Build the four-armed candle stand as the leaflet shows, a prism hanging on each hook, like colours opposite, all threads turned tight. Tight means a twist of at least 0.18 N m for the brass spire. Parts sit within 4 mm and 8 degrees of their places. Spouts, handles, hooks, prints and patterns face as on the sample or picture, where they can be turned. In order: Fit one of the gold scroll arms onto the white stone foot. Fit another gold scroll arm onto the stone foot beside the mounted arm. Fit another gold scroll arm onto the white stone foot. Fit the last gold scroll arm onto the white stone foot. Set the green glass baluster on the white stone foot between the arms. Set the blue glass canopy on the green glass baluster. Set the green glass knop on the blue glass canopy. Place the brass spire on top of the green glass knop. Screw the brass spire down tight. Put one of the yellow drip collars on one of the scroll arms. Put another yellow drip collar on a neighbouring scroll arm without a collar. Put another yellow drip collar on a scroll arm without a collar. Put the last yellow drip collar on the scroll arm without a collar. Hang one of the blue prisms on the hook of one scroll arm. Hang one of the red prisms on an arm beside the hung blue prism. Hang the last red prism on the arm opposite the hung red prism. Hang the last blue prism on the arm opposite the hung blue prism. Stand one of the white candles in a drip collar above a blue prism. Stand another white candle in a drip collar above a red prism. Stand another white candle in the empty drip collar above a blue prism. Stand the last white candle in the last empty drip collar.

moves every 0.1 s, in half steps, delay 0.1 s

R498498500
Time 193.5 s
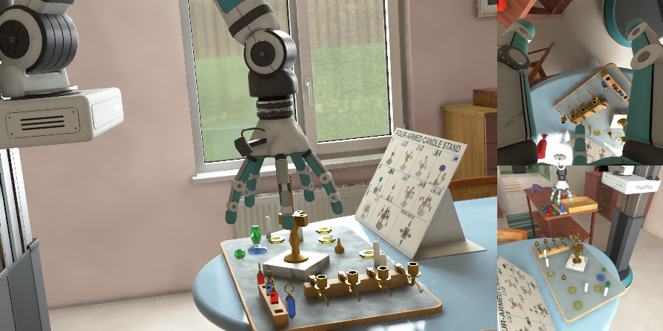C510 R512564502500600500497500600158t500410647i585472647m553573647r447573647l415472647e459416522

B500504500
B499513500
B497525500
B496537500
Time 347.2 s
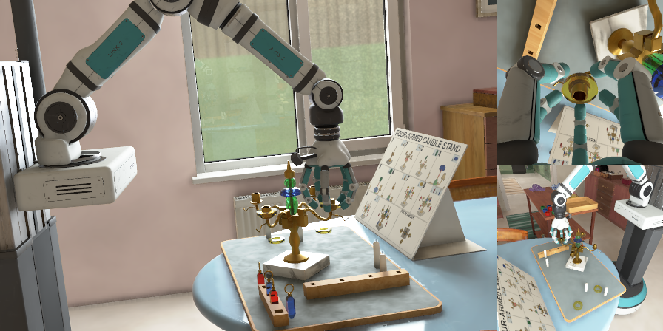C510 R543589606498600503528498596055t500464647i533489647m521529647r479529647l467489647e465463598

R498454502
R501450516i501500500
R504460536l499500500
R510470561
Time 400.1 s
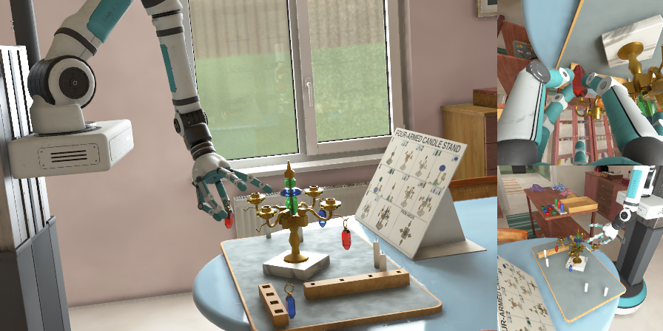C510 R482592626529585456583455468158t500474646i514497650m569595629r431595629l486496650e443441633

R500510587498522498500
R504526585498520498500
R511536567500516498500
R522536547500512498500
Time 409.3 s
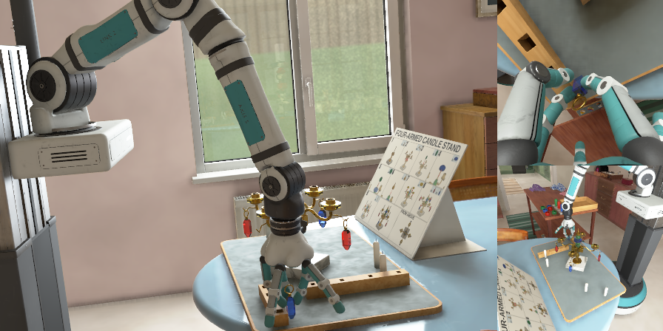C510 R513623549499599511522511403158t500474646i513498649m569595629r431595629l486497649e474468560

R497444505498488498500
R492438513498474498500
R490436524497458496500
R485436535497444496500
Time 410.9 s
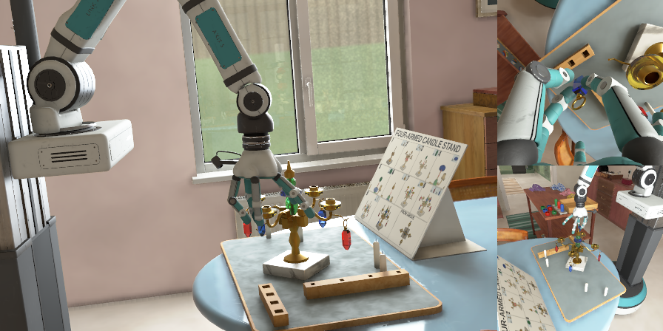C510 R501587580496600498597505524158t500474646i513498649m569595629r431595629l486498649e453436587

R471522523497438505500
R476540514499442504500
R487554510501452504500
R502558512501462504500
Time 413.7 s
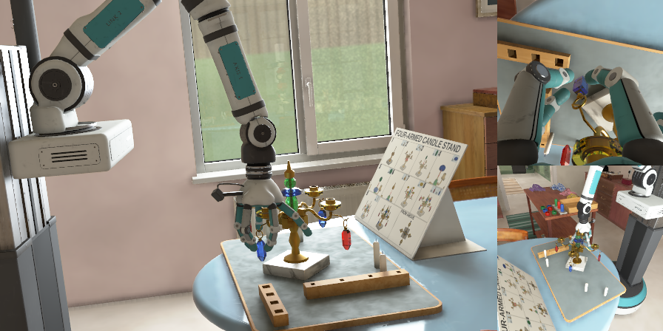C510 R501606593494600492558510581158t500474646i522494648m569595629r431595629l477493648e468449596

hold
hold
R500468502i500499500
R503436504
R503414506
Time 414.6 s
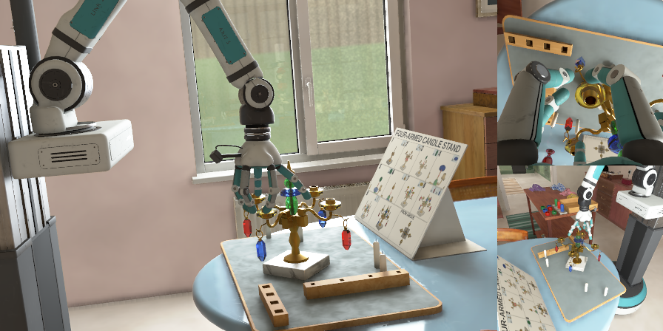C510 R502582595494600492558510581158t500474646i523492647m569595629r431595629l477493647e451434596

R500488498
hold
hold
R517488481t500501501i498501500m485480516r514481516l502501500
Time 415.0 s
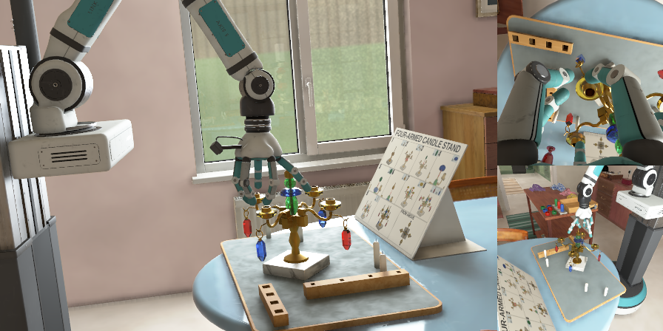C510 R503580595494600492557510581158t500474646i523492647m569595629r431595629l477493647e450433596

R539474463500502500500t500504500i496501500m481473517r519474517l503501500
R557468452502504498500t500505500i497501500m481474514r519475514
R569470452502504498500t500505500m488483505r513482505
R578478467502506498500m492489501r509488501
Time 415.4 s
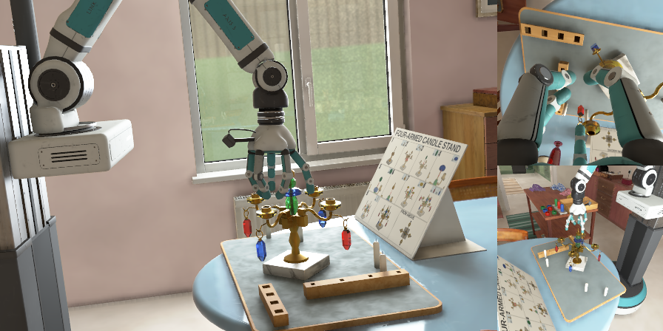C510 R514575586495600493559509580109t500478647i520493647m549567646r451567647l480494647e452434592

R582488483503510495500t500501500m493491500r507490500
R589500498503512495500m493491500r506491500
R594510507505512495500m493491500r506491500
R597526511505512495500m493491500r507491500
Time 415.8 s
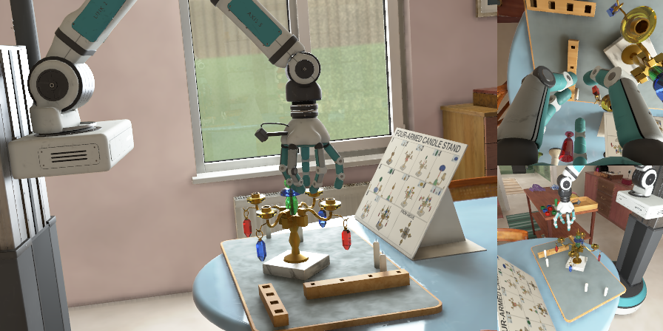C510 R535574585496600496566505575089t500480647i520493647m540555646r460555647l480494647e462443590

R592538507505512495500m493491500r507491500
R584552505503510495500m493491500r507491500
R577562502501506496500m493490500r507491500
R571572499m493490500r507491500
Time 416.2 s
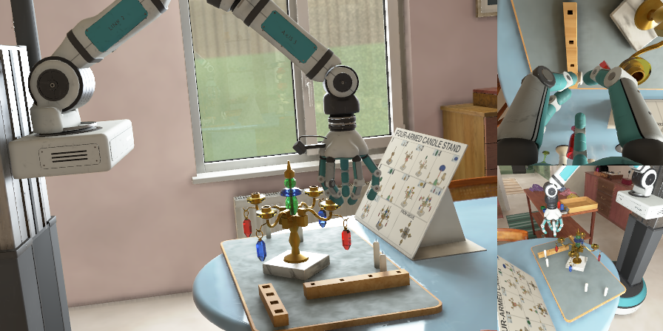C510 R554586587498600499571502570070t500480647i520493647m532544646r468544647l480494647e475459590

R562578498m493490500r507491500
R553580500502502498500m494491500r507490500
R543578503m494491500r507490500
R528566510501502496500m493491500r507490500
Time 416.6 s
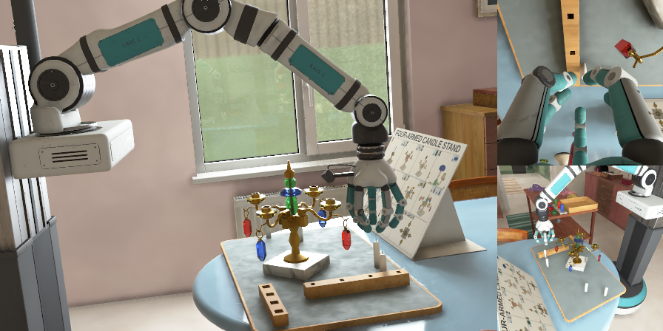C510 R565601587498600500572502569054t500480647i520493647m525534646r475534647l480494647e483475589

R515552516m493491500r507491500
R506526511m493490500r507491500
R500508502m493490500r507490500
Rt500502499i497501499m499499499r501498499l503501499
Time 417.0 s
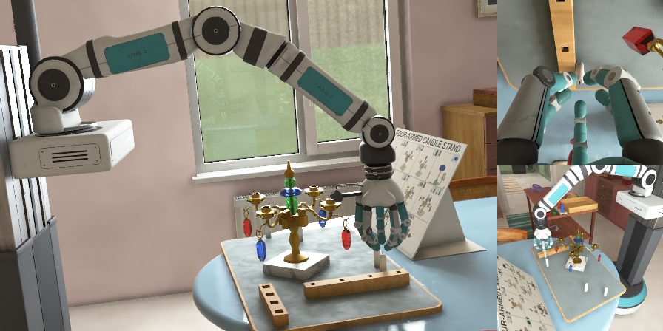C510 R569611589500600500572500569034t500480647i520493647m516522647r485522647l480494647e487487591

Rt500507497i490503495m496495496r504494496l510503495
R498502498t500499500i501500500m499498500r502497500l499500500
R498522498t500497501i503499501r501498501l497499501
R498542498m500499502r501499502
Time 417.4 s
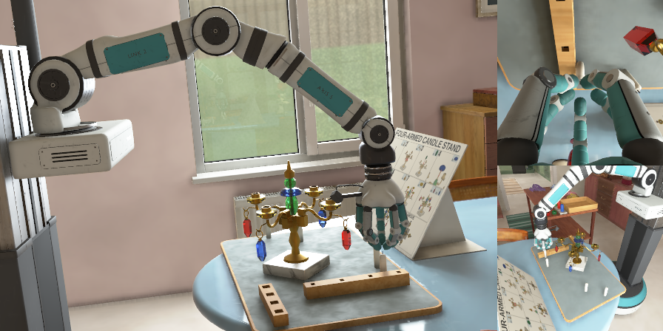C510 R569611589500600500572500569026t500482645i516495645m514519645r487518646l484495645e487487590

R498546498t500501500i500500501m500500499r500499500l500500501
R500534498t500506498i493502497m496495497r504494497l507502497
R498518498t500499500i501500500m498498500r501499500l499500500
Rt500498501
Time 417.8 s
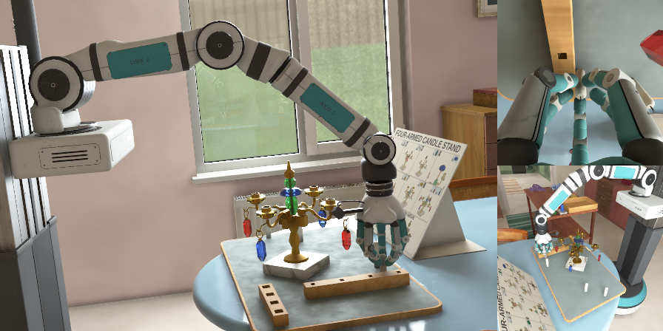C510 R569621589500600500572500569021t500483645i515495645m512516645r489515645l485495645e489495590

hold
Rm500500501l498499501
Rt500501500i500500501r501499500l501500500
Rt500505500i496501500m498497500r503496500l504501500
Rt500505500i496501500m497496500
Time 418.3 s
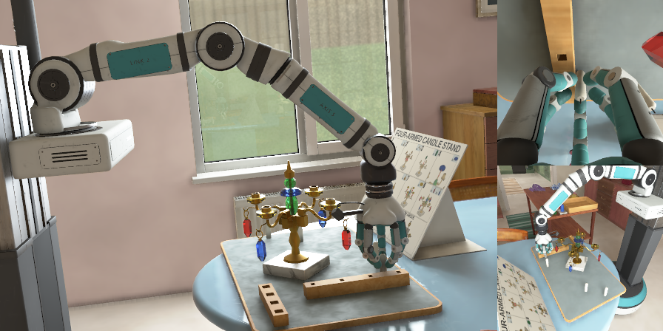C510 R569621589500600500572500569023t500481647i519494647m512516647r489516647l481494646e489495590

Rt500505500i495502500m497496500r503496500l504501500
Rt500505500i496502500m497496500r503496500l504501500
Rt500505500i495502500m497495500r503496500l504501500
Rt500500499i495501500m499499500r500499500l505502500
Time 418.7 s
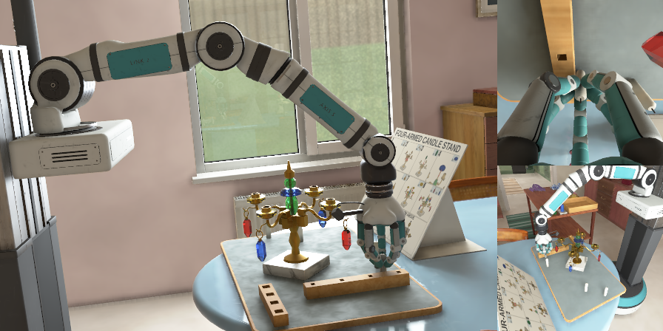C510 R569621589500600500572500569013t500486647i514496647m509512647r492512647l486495647e489495590

Ri500500499l505502500
Rt500505498i496501497m497495497r504495497l503501498
Rt500509497i491503495m494491495r507491495l507502495
R498496500i489503495m493490494r507490494l508503494
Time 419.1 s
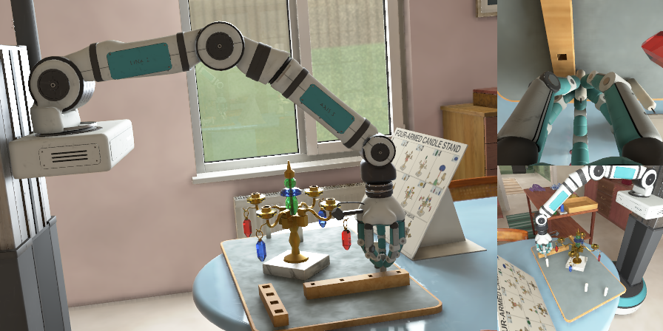C510 R569621589500600500572500569011t500487647i514496647m508512647r492511647l488496647e489495590

R498478500t500508496i490503495
R498458498
R495440497m493491494
R489432494
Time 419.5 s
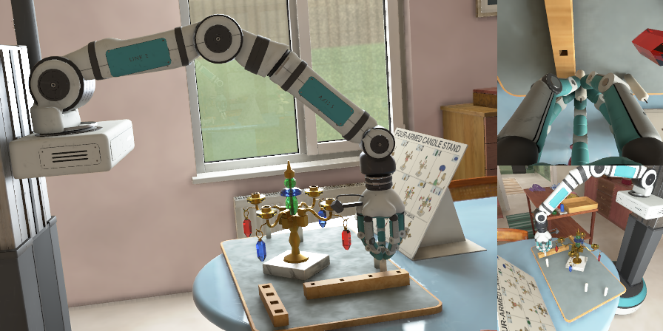C510 R569615589500600500572500569011t500488647i513496647m508511647r492511647l488496646e488491590

R474428490498498502500
R453430487498496502500
R433432487498494502500
R419434489498494502500
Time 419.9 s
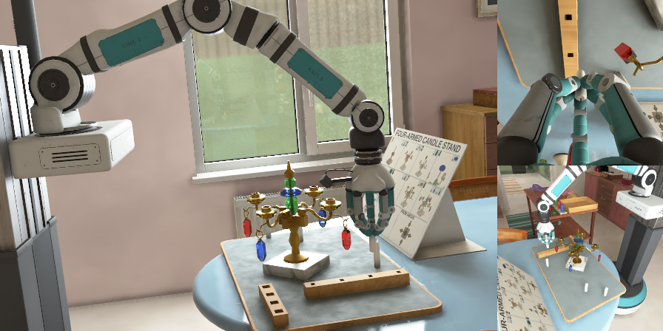C510 R562600587500600499571501570011t500488647i513496647m508511647r492511647l488496646e483475590

R415438498t500510495i489504494m492489493r507489493l509503495
R412440504t500511494i487504493m491488492r508488492l510503494
R411444512i487504492r509487491
R410446521
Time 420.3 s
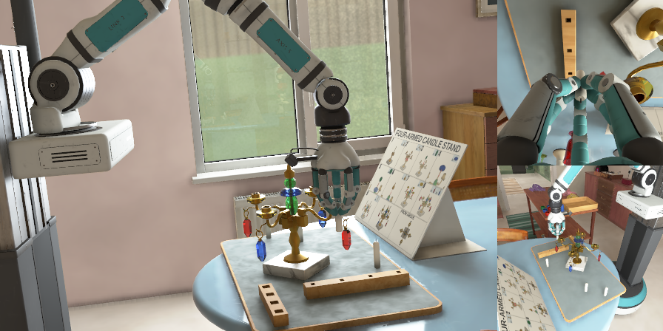C510 R543586587499600498569502572010t500488647i513496647m508511647r492511647l488496646e472454590

R411448527500504502500
R411448529502506500500
R411452529504508497500
R415458526504510497500
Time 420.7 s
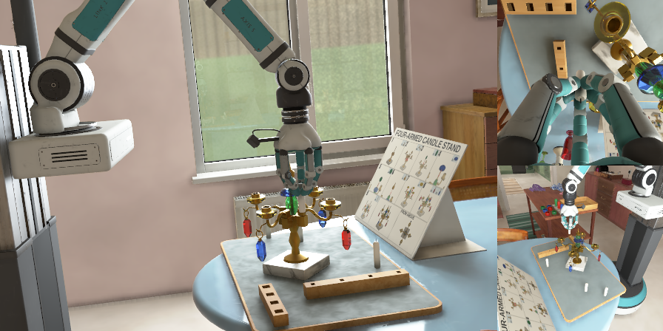C510 R524575594500600499572500570010t500488647i512496647m508511647r492510647l488496646e457438593

R423470523506510499500
R436484520506508499500
R454502514504506499500
R469514507502506500500
